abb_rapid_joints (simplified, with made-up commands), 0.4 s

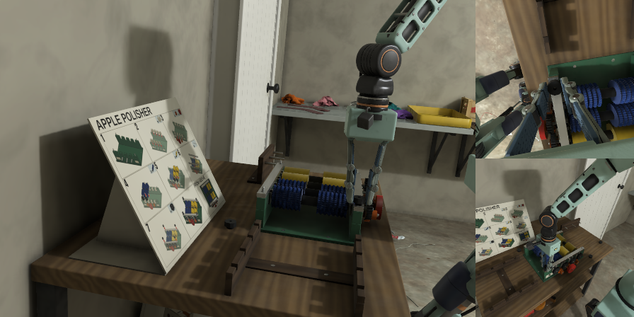R joints -6 20 21 124 -11 38 121, 380 167 114, 0 1 -100, 100 6 0, 26. Torso joints 366. Base. Camera 473 1152 400, 17 -96 -23, -98 -20 7
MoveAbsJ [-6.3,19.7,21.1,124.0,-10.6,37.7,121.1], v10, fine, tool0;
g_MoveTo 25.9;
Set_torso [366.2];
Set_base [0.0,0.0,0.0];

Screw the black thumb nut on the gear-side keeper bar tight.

MoveAbsJ [-6.1,19.8,21.4,124.0,-10.8,37.8,120.2], v10, fine, tool0;
g_MoveTo 36.1;
Set_base [0.0,-0.1,0.0];
